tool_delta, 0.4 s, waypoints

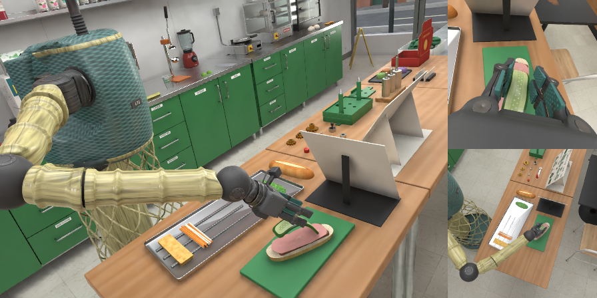R 96 573 713, 67 70 25, 35 1 -94, 39. Base. Camera 708, -8 43 90, 98 19 0

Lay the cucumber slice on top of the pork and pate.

R497500502500500500499
